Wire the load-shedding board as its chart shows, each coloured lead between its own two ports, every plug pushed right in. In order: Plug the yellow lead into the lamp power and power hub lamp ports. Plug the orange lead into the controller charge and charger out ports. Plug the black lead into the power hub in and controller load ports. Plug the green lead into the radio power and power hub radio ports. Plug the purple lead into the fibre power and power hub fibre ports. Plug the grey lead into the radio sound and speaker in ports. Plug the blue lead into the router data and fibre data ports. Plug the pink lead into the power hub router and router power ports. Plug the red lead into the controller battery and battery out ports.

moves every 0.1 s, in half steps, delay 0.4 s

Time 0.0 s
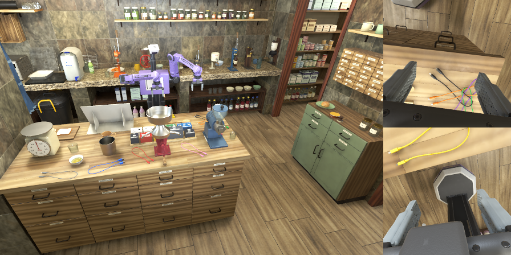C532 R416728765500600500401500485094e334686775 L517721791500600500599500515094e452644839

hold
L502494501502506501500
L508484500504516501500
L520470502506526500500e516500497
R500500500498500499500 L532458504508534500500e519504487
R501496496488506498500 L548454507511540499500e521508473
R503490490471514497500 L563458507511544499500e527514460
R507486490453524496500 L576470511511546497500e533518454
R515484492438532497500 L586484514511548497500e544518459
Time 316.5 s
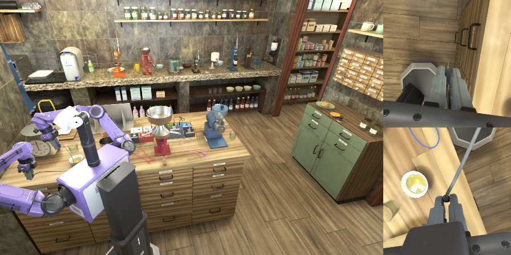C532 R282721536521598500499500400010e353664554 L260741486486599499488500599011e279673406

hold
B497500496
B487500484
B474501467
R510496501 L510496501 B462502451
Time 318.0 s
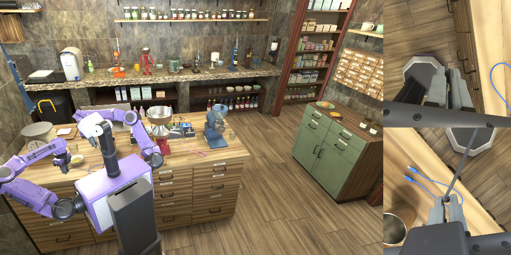C532 R344720541523597492466500406010e411663537 L307741502490599502520500598011e295674419

L501500504 B518500455
B523499443
R506500506 B526499433
B528498428
L499502502 B529498426
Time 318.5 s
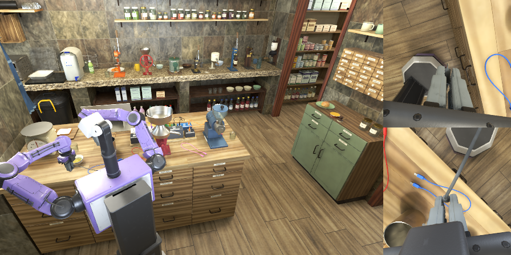C532 R349721547523597490459501409010e418664535 L310742510491600503527499596011e294674427

B529498427
B528498431
B525498438
B521499448
B516499461
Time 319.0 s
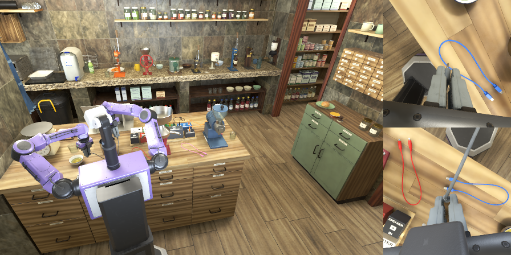C532 R371721573519597484437500422010e434664543 L324742547491600505551500586011e288674468

B510500475
R495498494
L496498492
R495498494
hold
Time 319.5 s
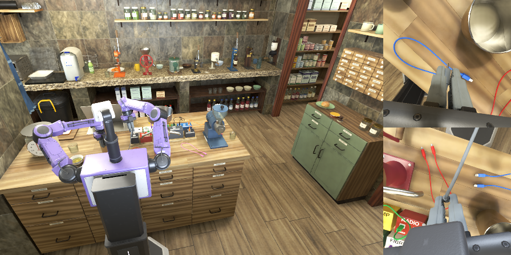C532 R393721588516597481423500436010e450664547 L341742572492600506567500574011e290674504

L499500502
hold
hold
hold
hold
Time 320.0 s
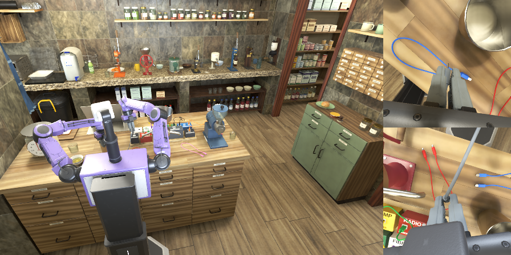C532 R393721588516597481423500436010e450664547 L341742572493599507567500574011e290674507

hold
R498500506504482501500
R496498511506464500500
R493498523511444499500
R490498532514432496500
